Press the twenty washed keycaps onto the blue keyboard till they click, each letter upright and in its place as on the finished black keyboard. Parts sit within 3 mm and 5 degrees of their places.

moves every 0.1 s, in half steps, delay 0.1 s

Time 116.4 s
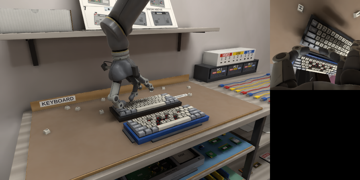C519 R482570406506599510558488581026t500472658i530621661m500521660r470622659e534449341

R406524531512498526500t500501500i500504496m500500501r500503498
R421526524512500522500t500501499i500503497m500499499r500501500
R448524518509500517500t500502500m500501500r500501499
R473520510506500511500i500501499m500501500
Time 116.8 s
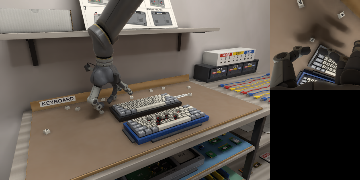C519 R463575412491598517558491581023t500474658i530623658m500520660r470625657e530454344

R491510505
R498504500
hold
hold
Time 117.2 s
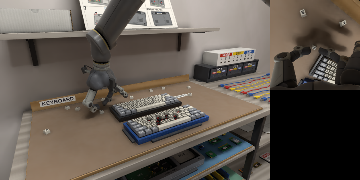C519 R459578413487597519558492581022t500476658i530624657m500521660r470625657e529455345

R500506502
R500516502
R500520500
R500518500t500504500m500496500e500508510
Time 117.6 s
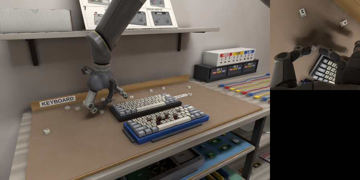C519 R459580414487597519558492581022t500476658i530624657m500521660r470625657e528457346

R500512500t500505500
Rm500495500
R502502500t500504500m500495500
Rt500503500m500495500
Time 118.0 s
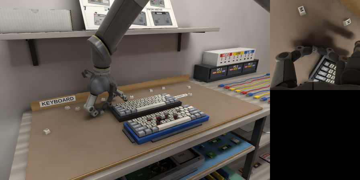C519 R459582414487597519558492581014t500480658i530624657m500517660r470625657e528457347

Rt500499500m500499500
Rt500500499i500497503m500498498r500496503
Ri500494505r500493506
Rt500502499i500493506m500497499r500493506
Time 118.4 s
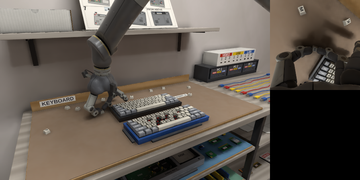C519 R459582414487597519558492581011t500480658i530624657m500515660r470624658e528457347

Ri500493506r500494505
Rt500505500i500505495m500497501r500506495
Rt500501500i500506494m500500501r500507494
R500498500i500502498m500498499r500501499
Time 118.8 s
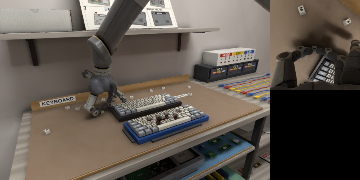C519 R459582414487597519558492581008t500482658i530618663m500513659r470618662e528457347

R504486499i500496504r500494505
R512468496498498500500t500502499i500496504m500496498r500492506
R542452485492484501500i500492506m500497499r500493506
R575448472488466502500i500495503r500494504
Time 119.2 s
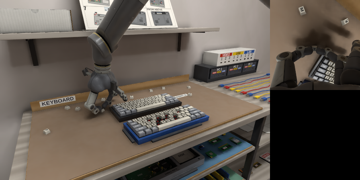C519 R461578413486597517556493583008t500482658i530618662m500513659r470616664e534452346

R594460467488454504500i500495503
R601476462489448506500i500497502r500499500
R605490459491444505500i500497502r500499500
R611496458497440505500
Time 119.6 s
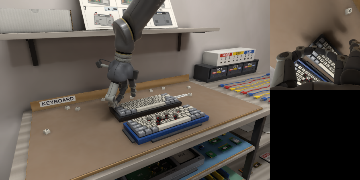C519 R482570405479598504524501597008t500482658i530612666m500513660r470612667e556442347

R614502454501438504500
R620508451506436501500e586474481
R614514454510440500500
R599514458508452501500
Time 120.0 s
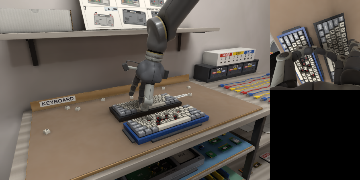C519 R505571396477597498482498598008t500482658i530611667m500513660r470610667e570437344

R574514468506466499500
R548510480502482500500
R527508490500492500500
hold
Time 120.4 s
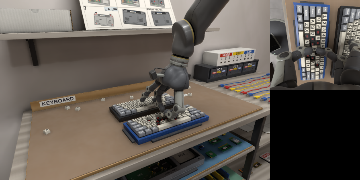C519 R522573389477597497456492589008t500482658i530611667m500513660r470610667e580434339

hold
R500500500
hold
hold
R503504504
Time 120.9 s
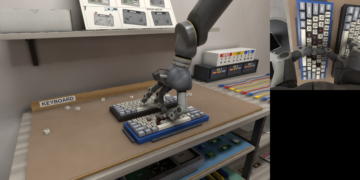C519 R523574389477597497455492589008t500482658i530611667m500513660r470610667e581434339

R503508506
R500510502
R500508500
R500504498
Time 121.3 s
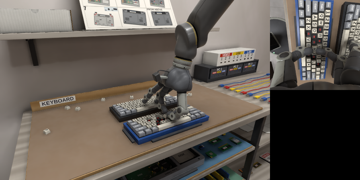C519 R524575390477597497455492589008t500482658i530611667m500513660r470610667e581434340

R500502500t500501500m500498499
R500502500t500501500m500499500
Rt500499500m500501500
Rt500497500m500503500
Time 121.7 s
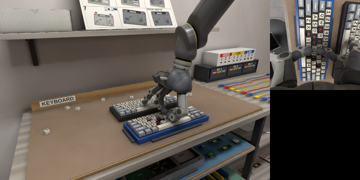C519 R524576389477597497455492589008t500482658i530611667m500513660r470611667e581434341

hold
Rt500499500
R500498500t500495500i500503498m500507500r500502499
R500496500t500487501i500508495m500515500r500508494
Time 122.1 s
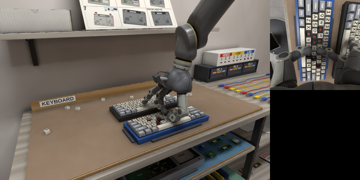C519 R524576389477597497455492589013t500479658i530611667m500516660r470611667e581434341

R498494500501500494500t500487501i500510493m500515500r500511492
R498494498509500480500i500509493m500510500
R497496496514500474500i500506495r500506496
R495496497514500475500t500498500r500503498
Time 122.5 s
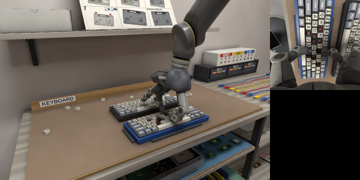C519 R523575389486599501454492589040t500467659i530621660m500531660r470622659e574433336

R498496500511500482500t500499499i500502498r500502499
hold
hold
Rr500501499
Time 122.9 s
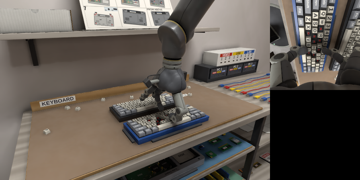C519 R523574389496600508454491588042t500466658i530624657m500532660r470624658e569432334

hold
R497496507t500495503m500507506
R491486520502500502500t500491511m500513516r500502498
R485478531504500501500t500488516m500512515
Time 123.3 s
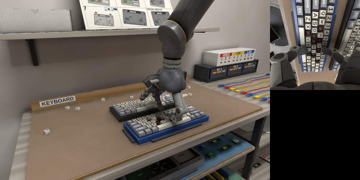C519 R523574390496600508453491588045t500465658i530624657m500533662r470623658e569432334

R479478536505500503500
R481484535505500503500
R488490528504500501500
R492494515t500499500
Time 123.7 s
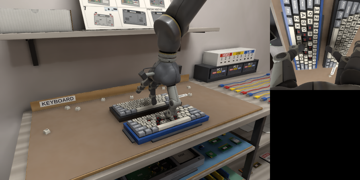C519 R519569398494599511454487588070t500453675i530624657m500545676r470623659e569433335

R497498505t500501499
R498502502
R500508502t500500499
R500516500
